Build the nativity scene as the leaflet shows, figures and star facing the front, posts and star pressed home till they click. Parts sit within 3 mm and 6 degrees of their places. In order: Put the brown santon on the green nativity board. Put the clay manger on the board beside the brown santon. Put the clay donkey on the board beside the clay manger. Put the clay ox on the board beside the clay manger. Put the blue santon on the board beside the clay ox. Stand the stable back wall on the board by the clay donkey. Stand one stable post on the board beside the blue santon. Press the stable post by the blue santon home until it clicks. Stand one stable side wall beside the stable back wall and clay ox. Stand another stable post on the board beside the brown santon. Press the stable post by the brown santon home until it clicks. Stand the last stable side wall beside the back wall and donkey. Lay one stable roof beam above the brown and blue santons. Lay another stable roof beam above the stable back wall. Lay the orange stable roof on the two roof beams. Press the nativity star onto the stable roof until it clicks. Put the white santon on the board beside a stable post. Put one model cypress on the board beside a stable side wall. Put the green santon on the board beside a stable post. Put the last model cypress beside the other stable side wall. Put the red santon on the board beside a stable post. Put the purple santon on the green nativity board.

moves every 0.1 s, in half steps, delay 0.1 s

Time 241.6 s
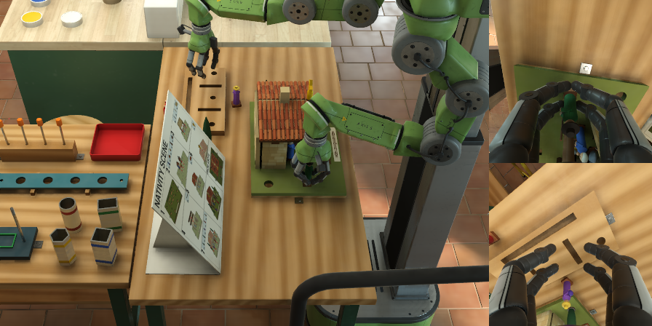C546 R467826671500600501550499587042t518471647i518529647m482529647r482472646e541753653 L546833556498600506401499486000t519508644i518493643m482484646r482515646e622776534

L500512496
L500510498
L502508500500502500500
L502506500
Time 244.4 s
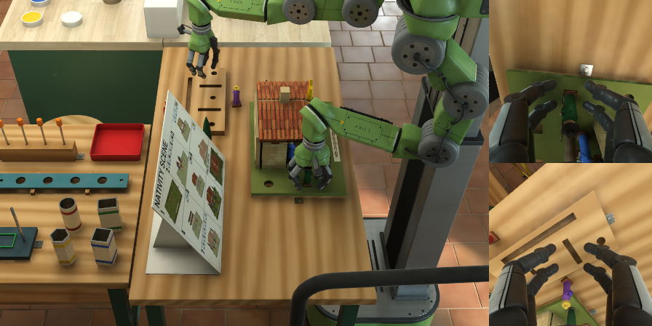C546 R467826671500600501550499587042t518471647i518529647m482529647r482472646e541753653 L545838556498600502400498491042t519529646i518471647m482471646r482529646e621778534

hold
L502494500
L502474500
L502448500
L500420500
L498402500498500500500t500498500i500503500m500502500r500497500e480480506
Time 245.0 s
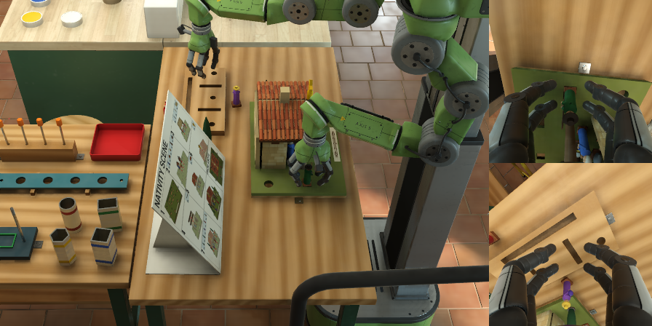C546 R467826671500600501550499587042t518471647i518529647m482529647r482472646e541753653 L545832557498600502400498491042t519529646i518471647m482471646r482529646e621777534

L480402498496506498500i500504500m500503500
L456414497494514498500t500494499i500509498m500509498r500491498
L426442495490518498500t500499500i500501500m500501500r500499500
Re500502500 L404470494488522498500t500496499i500505499m500505499r500495499e399482528
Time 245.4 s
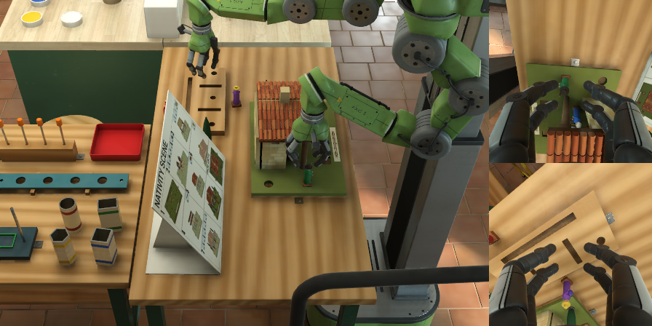C546 R467826671500600501550499587042t518471647i518529647m482529647r482472646e541752653 L541812556498600500400498495035t519526646i518475646m482474646r482525646e613772536

L394484494488522500500t500501501i500497501m500498501r500503501
L392488492490522502500m500498501
L392490492490522502500t500502501
L394488492490524504500
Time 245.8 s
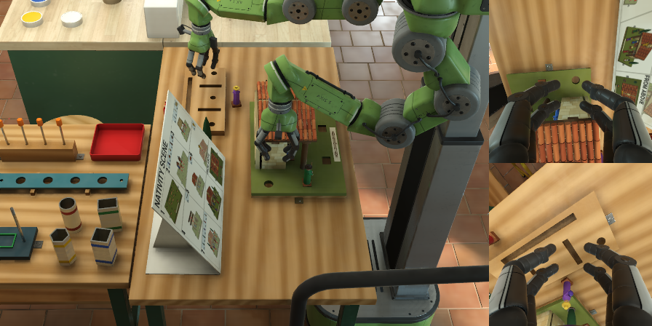C546 R467826671500600501550499587042t518471647i518529647m482529647r482472646e541753653 L519808555499600492401500511033t519525647i518476646m482475646r482524646e591769542

L394488500488524504500
L398492512488524506500
L415498546490522506500
L439504579490522506500
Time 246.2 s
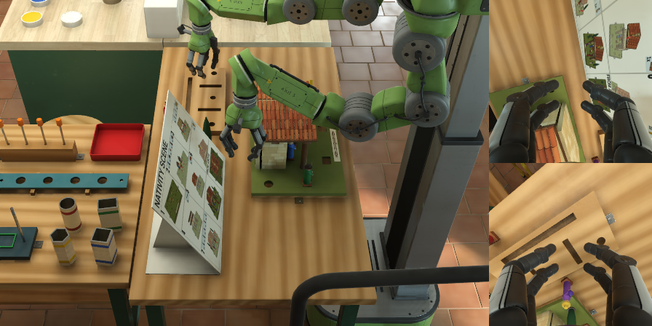C546 R467826671500600501550499587042t518471647i518529647m482529647r482472646e541753653 L496806555496599484404501528035t519526647i518474647m482474647r482526646e570768547

L456508597490524506500
L464510605492524508500
L468510605492524508500
L468510603492524508500
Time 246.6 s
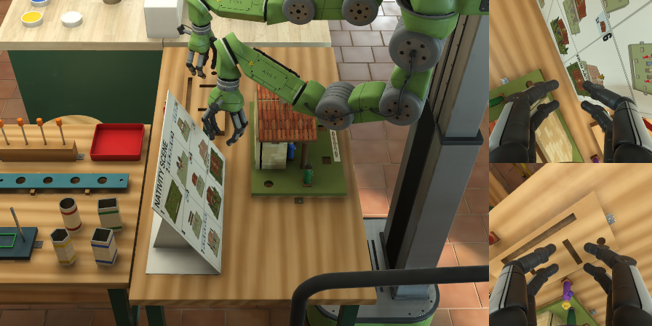C546 R467826671500600501550499587042t518471647i518529647m482529647r482472646e541753653 L485807574491597478410501543035t519526647i518474647m482474647r482526646e559767557

L470512597492522506500
L472512588494520506500
L479512574496516506500
L485516558496514506500
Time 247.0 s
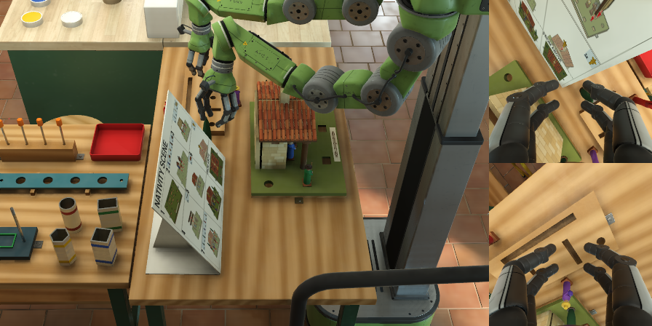C546 R467826671500600501550500587042t518471647i518529647m482529647r482472646e541753653 L478810594484595474418502557035t519526647i518474647m482474647r482526646e552763569

L491526540498512506500
L496532524500508504500
L498522510
hold
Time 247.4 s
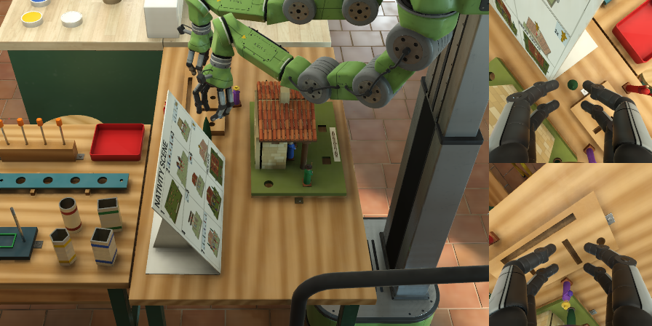C546 R467826671500600500550500587042t518471647i518529647m482529647r482472646e541753653 L475815603480594472422502563035t519526647i518474647m482474647r482526646e550762575

hold
hold
L504526498500502502500
L506552498502502504500
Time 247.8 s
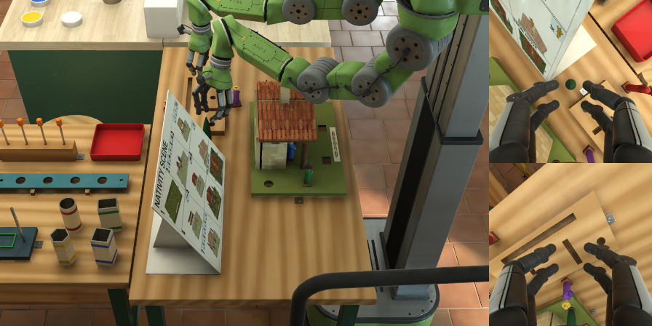C546 R467826671500600500550500587042t518471647i518529647m482529647r482472646e541753653 L475816604479594473422501563035t519526647i518474647m482474647r482526646e550762575

L506564498502502502500
L504558498
L502548498
L502536498t500497500i500503500m500503500r500498500
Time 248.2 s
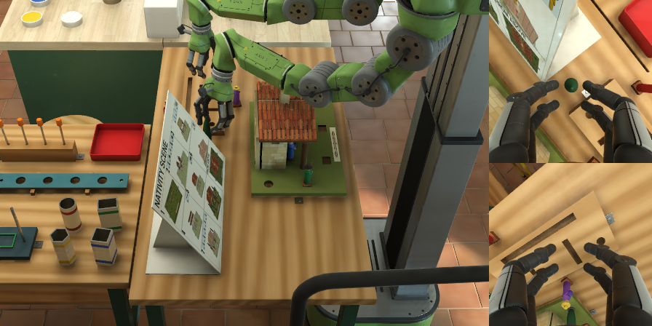C546 R467826671500600500550500587042t518471647i518529647m482529647r482472646e541753653 L475828604478594474423500564035t519526647i518474647m482474647r482526646e551765574

L502522498t500495500i500505500m500509500r500492500
L502510498t500495500i500505500m500505500r500494500
L502504498t500495500i500505500m500505500r500495500
Lt500495500i500505500m500504500r500495500
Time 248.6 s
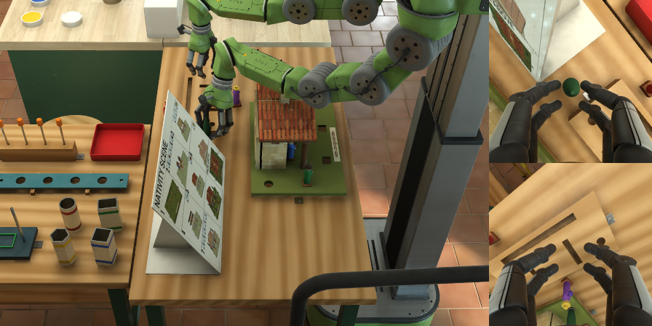C546 R467826671500600500550500587042t518471647i518529647m482529647r482472646e541753653 L475834604478594474423500564026t519521647i518479647m482480647r482520646e551766575

Li500505500m500504500
Lt500495498i500507498m500507498r500494498
Lt500490496i500515494m500513495r500488495
Lt500486494i500520491m500517492r500483492
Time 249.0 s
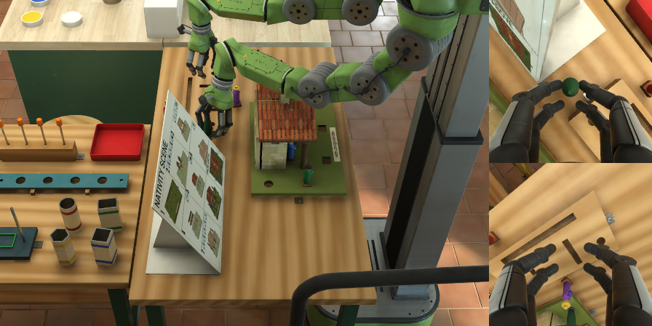C546 R467826671500600500550500587042t518471647i518529647m482529647r482472646e541753653 L475834604478594474423500564023t519519647i518480647m482484646r482516646e551766575

Lr500487494
Lt500485494i500521492m500509496r500491496
Lr500492497
L502496498
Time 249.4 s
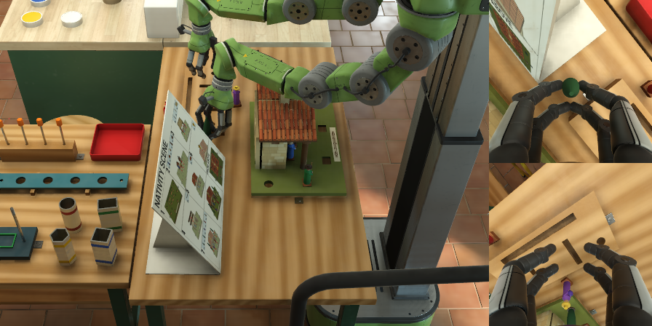C546 R467826671500600500550500587042t518471647i518529647m482529647r482472646e541753653 L475834604478594474423500564020t519518646i518482646m482494642r482506642e551766575

hold
hold
hold
L504470498
L504440498
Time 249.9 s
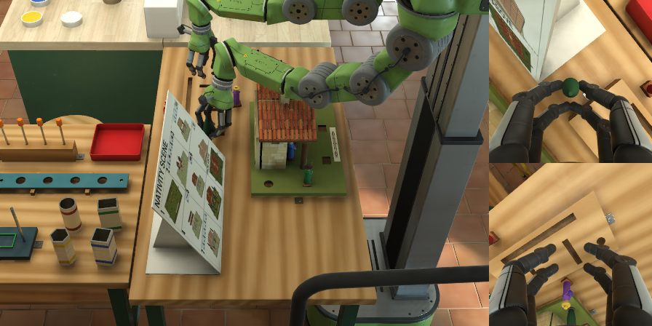C546 R467826671500600500550500587042t518471647i518529647m482529647r482472646e541753653 L475834604478594474423500564020t519518646i518482646m482494642r482506642e551766575

L502420498500492500500
L502418496500482500500
L502440496498460500500
L502470498498440500500
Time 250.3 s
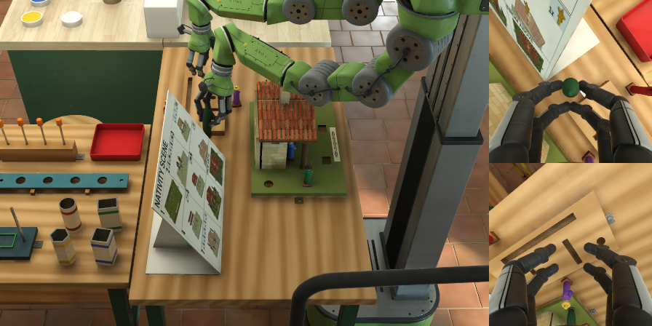C546 R467826671500600500550500587042t518471647i518529647m482529647r482472646e541753653 L475819604479594473420499559020t519518646i518482646m482494642r482506642e551763575

L502484498500432498500
L502486496500430498500
L502484496500430500500
L504482496500430500500
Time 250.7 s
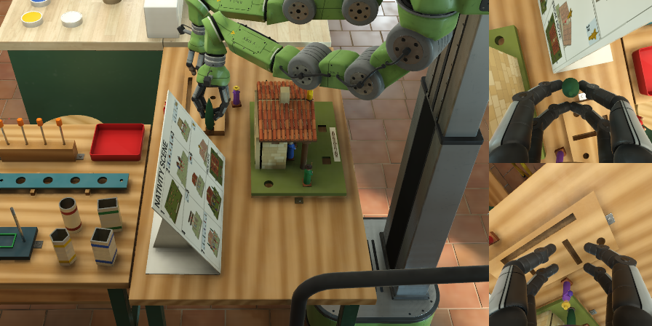C546 R466826671500600500550500587042t518471647i518529647m482529647r482472646e541753653 L476815604494594466401500517020t519518646i518482646m482494642r482506642e543752580

L506484494500430500500
L506484492500430500500
Re496496502 L506486492502430500500e460454497
L506486492502430500500
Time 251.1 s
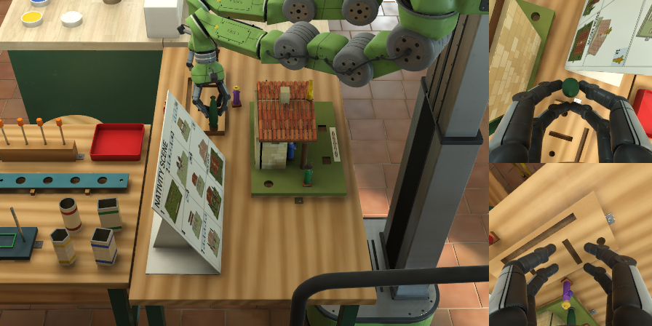C546 R467826671500600501550500587042t518471647i518529647m482529647r482472646e542753653 L476812603511594467406499466020t519518646i518482646m482494642r482506642e533739582

L508488490500430500500
L508484490500430500500
Re494496502 L512486488502430500500e491518472
L512488488502430500500e503540466
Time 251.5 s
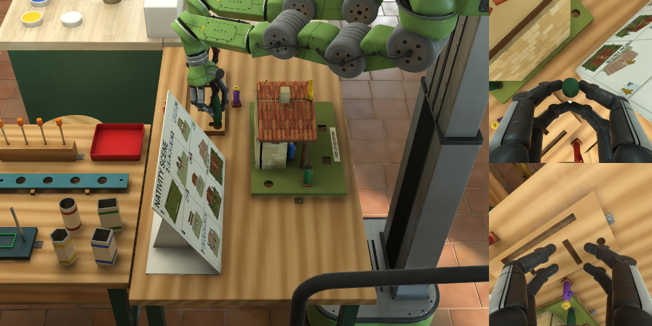C546 R466826671500600500550500587042t518471647i518529647m482529647r482472646e542753653 L477810602526594477435499424020t519518646i518482646m482494642r482506642e527730580

L514492486500430500500e501534466
Re496504500 L512488488500430500500e498510482
L514492488502430500500
Re496506500 L514490488502430500500e519522460
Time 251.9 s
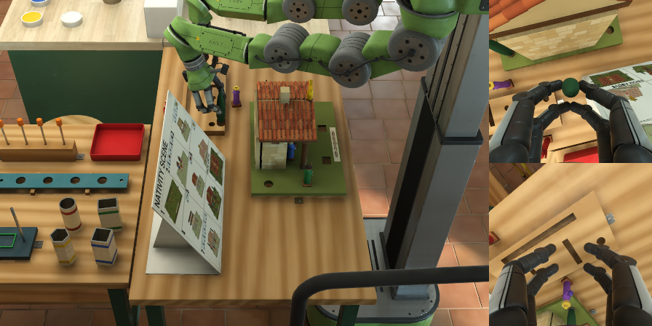C546 R467826671500600500550500587042t518471647i518529647m482529647r482472646e541752653 L479808601533594493481499402020t519518646i518482646m482494642r482506642e528736573

L514490488502430500500
L514490488500430500500
L514492488500430498500
L514494488502430498500
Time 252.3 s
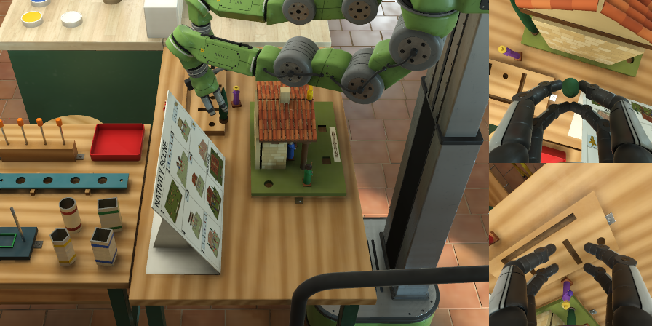C546 R467826671500600500550500587042t518471647i518529647m482529647r482472646e542753653 L481806600531594511533500405020t519518646i518482646m482494642r482506642e534741565

L514494488502430500500
L514492488500432500500
L514492490500434498500
L514492492502440498500
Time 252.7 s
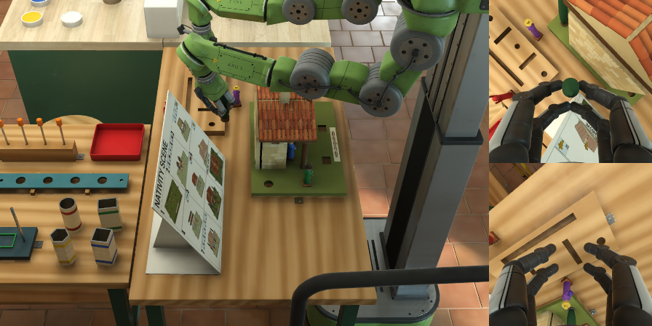C546 R467826671500600500550500587042t518471647i518529647m482529647r482472646e541753653 L483805598522594526575501434020t519518646i518482646m482494642r482506642e544744558

L518488488502454500500
L524482482500468500500
L538474473500484500500
L551466465e546508479
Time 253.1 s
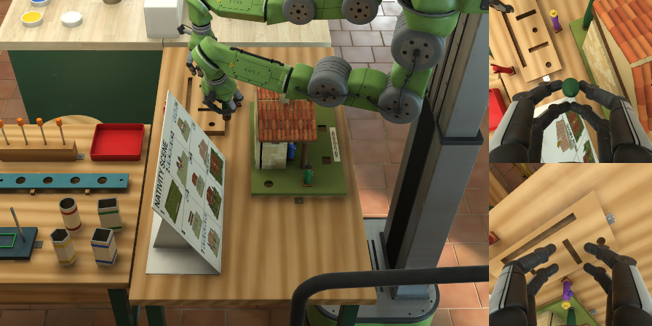C546 R467826671500600500550500587042t518471647i518529647m482529647r482472646e541753653 L486802596511594532593501464020t519518646i518482646m482494642r482506642e554747554

L547468467e536512483
L534476477e522508490
L518486486e506500496
Le498498500
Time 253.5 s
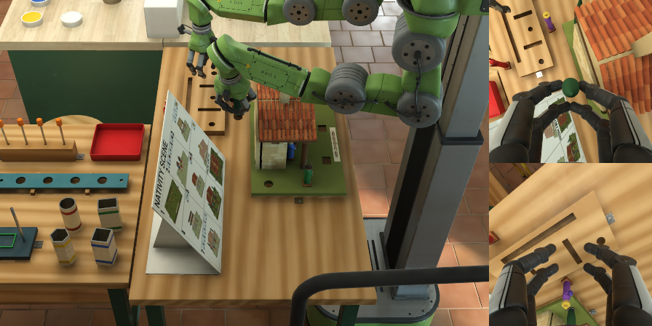C546 R467826671500600501550500587042t518471647i518529647m482529647r482472646e541754653 L495796590509594533594502467020t519518646i518482646m482494642r482506642e563749550

L502500498500500498500
hold
B500501500
B500509500
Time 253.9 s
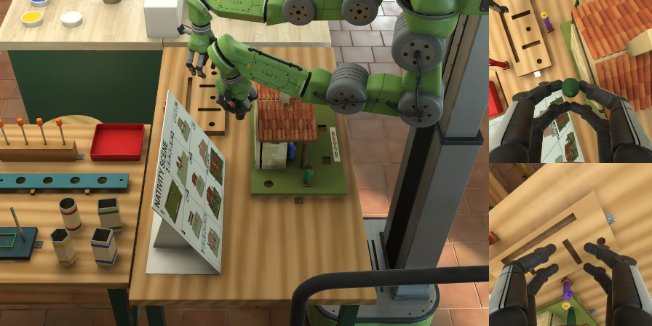C546 R466826671500600500550499587042t518471647i518529647m482529647r482472646e541754653 L495796589511594533594501467020t519518646i518482646m482494642r482506642e563748549

B500523500
B500537500
B500543500
B500540500
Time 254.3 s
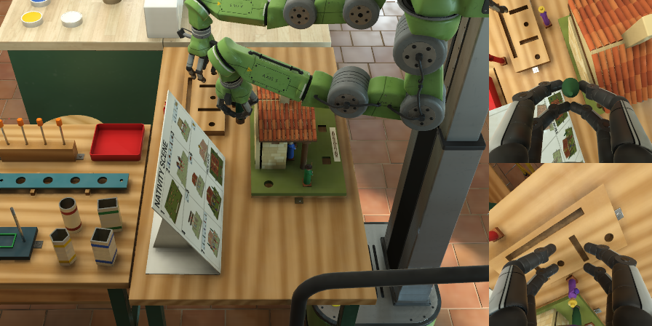C546 R467827664500600500550500587042t518471647i518529647m482529647r482472646e542754644 L496796582511594532594501467020t519518646i518482646m482494642r482506642e563748541

B500529500
hold
hold
hold
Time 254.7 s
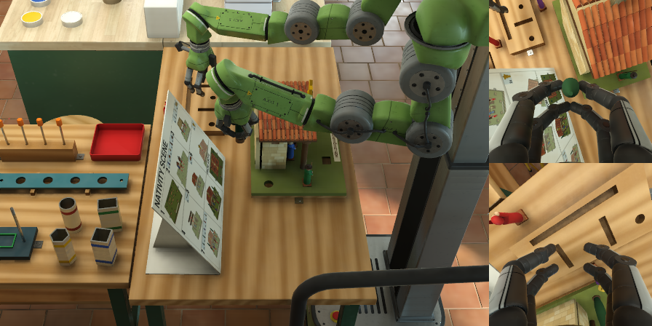C546 R467825647500600502550498587042t518471647i518529647m482529647r482472646e542754632 L496796565511593534594501467020t519518646i518482646m482494642r482506642e563748528

L502498512
hold
hold
hold
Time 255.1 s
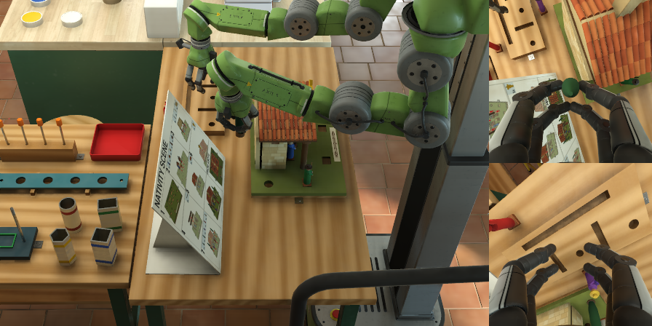C546 R467827653500600500550500587042t518471647i518529647m482529647r482472646e542754633 L496796571511594532594501466020t519518646i518482646m482494642r482506642e563748529

hold
hold
hold
L506496502
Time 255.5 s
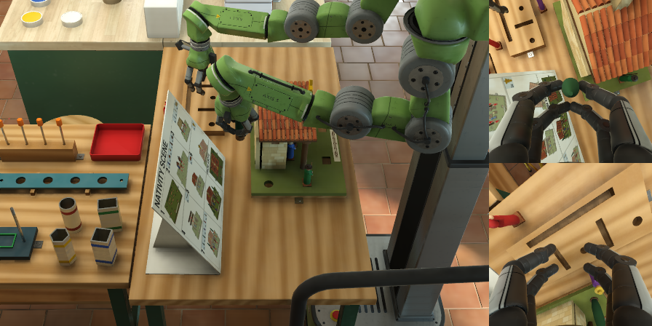C546 R467826650500600501550499587042t518471647i518529647m482529647r482472646e542754632 L496796568511594533594501467020t519518646i518482646m482494642r482506642e563748529

L520484488e512502494
Re496498500 L538472473e526510488
L557464459e544510483
L567464453e552512481
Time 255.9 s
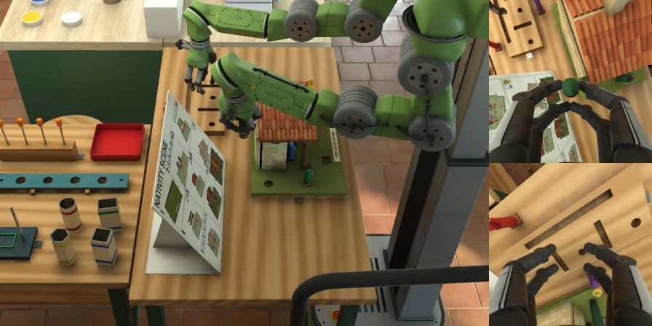C546 R467826651500600500550500587042t518471647i518529647m482529647r482472646e542754632 L499793567510594533594501467020t519518646i518482646m482494642r482506642e567749528

L565486457e552518483
Re496496500 L557518463e546526485
L542548473
L530570481
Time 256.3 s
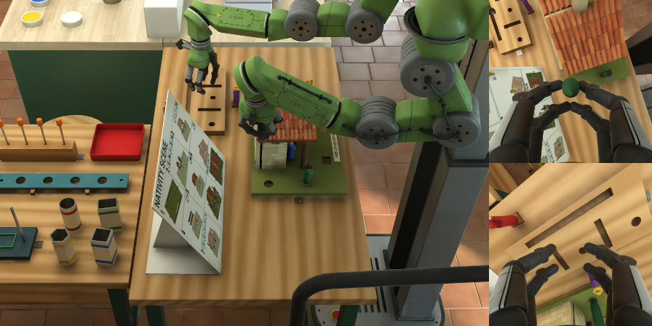C546 R467826650500600500550500587042t518471647i518529647m482529647r482472646e541753632 L512790558509594533594502467020t519518646i518482646m482494642r482506642e579753524

L518588486
L510598492
L504598496
L502592498
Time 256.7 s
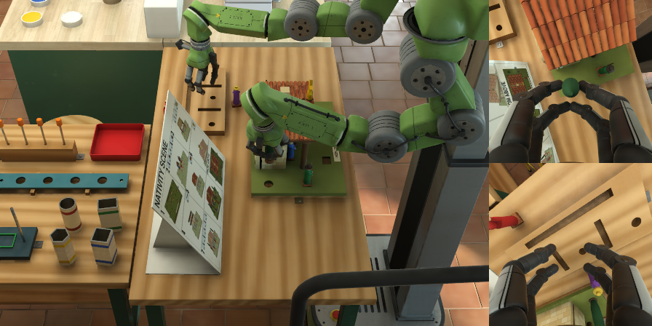C546 R467826651500600500550500587042t518471647i518529647m482529647r482472646e541753632 L516808555511594533594501467020t519518646i518482646m482494642r482506642e584764522

L502574500
L502554500
L502528498
L502508498
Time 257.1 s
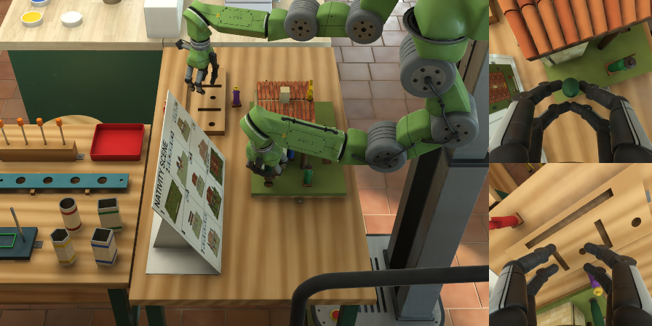C546 R467826651500600501550500587042t518471647i518529647m482529647r482472646e542753632 L516824555511594533594500466020t519518646i518482646m482494642r482506642e585771522

hold
hold
L502502500
L504506500
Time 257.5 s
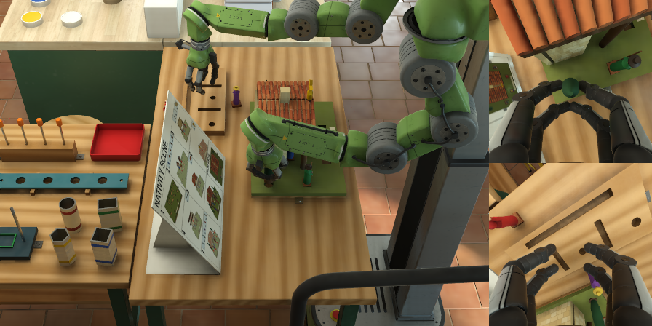C546 R467826651500600501550500587042t518471647i518529647m482529647r482472646e541753632 L516825555511594533594501467020t519518646i518482646m482494642r482506642e586771522

hold
L502502498
hold
hold
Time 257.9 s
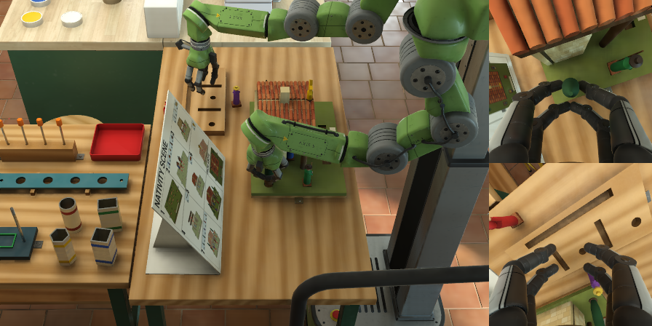C546 R467826651500600501550500587042t518471647i518529647m482529647r482472646e541753632 L516826555511594533594501466020t519518646i518482646m482494642r482506642e586772522

hold
L502502500
L502504500
L502508498
L502510498
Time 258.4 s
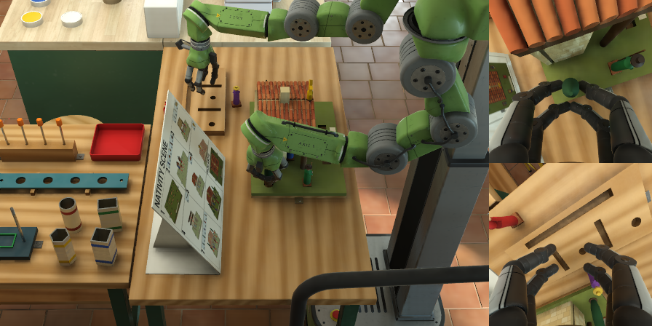C546 R467826651500600501550500587042t518471647i518529647m482529647r482472646e541753632 L516827555511594533594501467020t519518646i518482646m482494642r482506642e586772522

L502512498
L502512500
L502512500
L502510500
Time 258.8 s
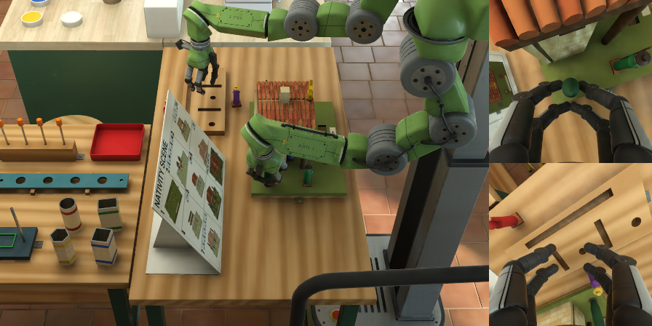C546 R467826651500600501550500587042t518471647i518529647m482529647r482472646e541753632 L516830555511594533594501467020t519518646i518482646m482494642r482506642e586773522

L502510498
L502510498
L502508498
L504508498500498500500
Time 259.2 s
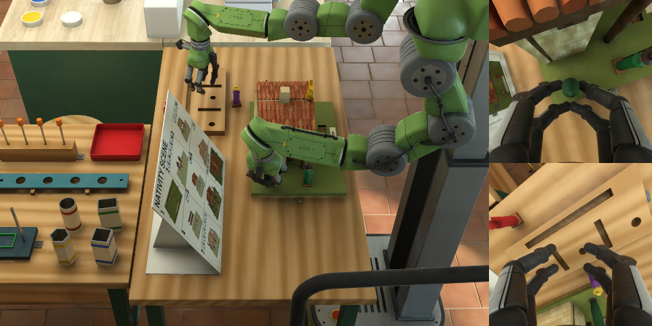C546 R467826651500600501550500587042t518471647i518529647m482529647r482472646e541753632 L516832555511594533594501466020t519518646i518482646m482494642r482506642e586774522

hold
hold
L504506498t500489496i500516494m500506497r500494497
L504504498t500496499i500506498m500502499r500498499
Lt500501500i500499500m500499500r500501500
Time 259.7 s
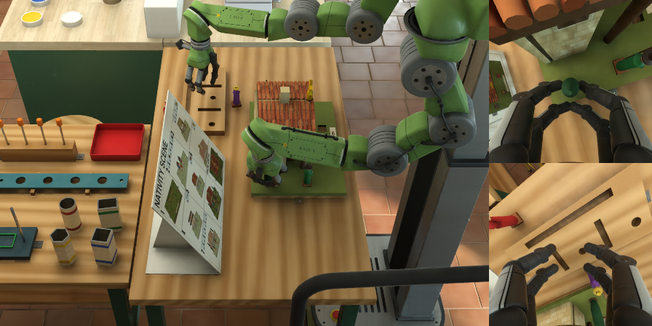C546 R467826651500600500550500587042t518471647i518529647m482529647r482472646e541753632 L516832555510594534594502467020t519518646i518481646m482494642r482506642e586774522

Lt500501500i500499500m500499500r500501500
Lt500502500i500499500m500498500r500502500
L502498500t500502500i500498500m500498500r500502500
Lt500506500i500495500m500492501r500508501
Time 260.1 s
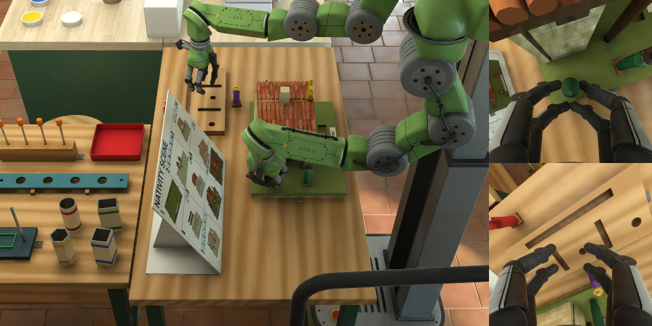C546 R467826651500600501550499587042t518471647i518529647m482529647r482472646e541753632 L516832555510594533594501467025t519520647i518479647m482492643r482508643e586774522

L502494498500502500500t500502500i500498500m500492502r500508502
L500476490496506502500t500507500i500494500m500485503r500515503
L498456476494512504500t500510500i500489500m500482503r500518503
L495450448488522504500t500515500i500485500m500479502r500521502
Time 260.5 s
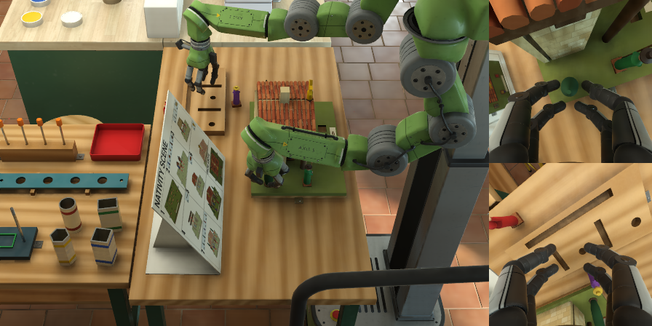C546 R467826651500600501550500587042t518471647i518529647m482529647r482472646e541753632 L516831554511594532594501465033t519524647i518476647m482484644r482516644e586773522

L491456418484528506500t500510500i500490500
L488468400484532508500
L488480394484532508500i500498500m500496500r500504500
L488488392482532508500
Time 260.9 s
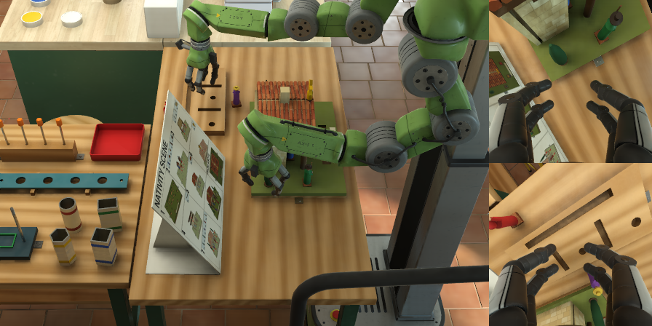C546 R467826651500600500550500587042t518471647i518529647m482529647r482472646e541753632 L514822538511597521586502448059t519538647i518463647m482464646r482536646e584770521

L490488392482532510500
L492490396484532512500
L492490402486530512500
L493492416488526510500
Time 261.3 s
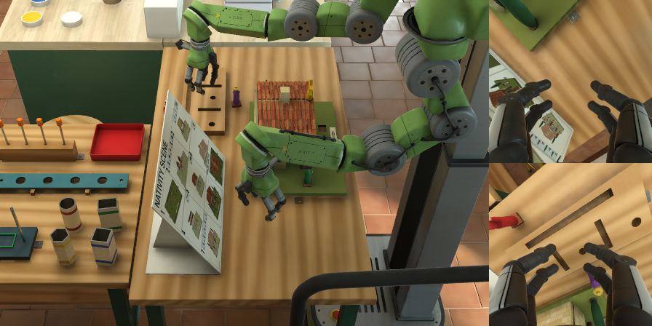C546 R467826651500600500550500587042t518471647i518529647m482529647r482472646e541753632 L511819516507599508572501430060t519538647i518462647m482462646r482537646e583771519

L493492430490520508500
L497496448492514506500
L497496462494510506500
L500498480
